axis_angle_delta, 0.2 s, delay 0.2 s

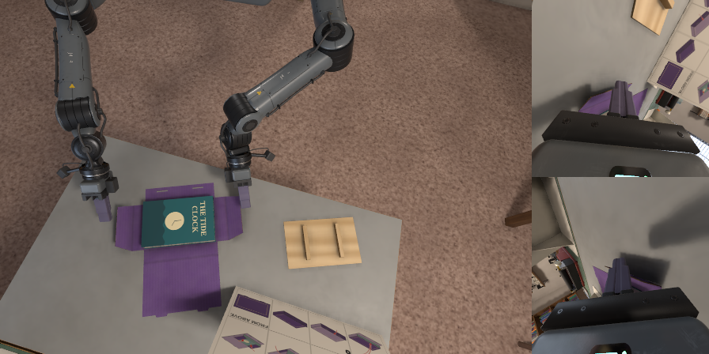R 826 -228 56, 71 13 -69, -67 -17 -72, 0. L 727 154 56, 69 23 -69, 67 17 72, 0. Base. Camera 975 200 890, -38 0 -93, -14 99 6

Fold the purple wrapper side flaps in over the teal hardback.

right position: 0.0 -0.6 -1.8; rotation: -0.97 0.22 -0.09 0.1; gripper: 0.0
left position: -0.2 0.5 -1.8; rotation: 0.13 0.99 0.00 0.5; gripper: 0.0
base: 0.0 0.0 0.0
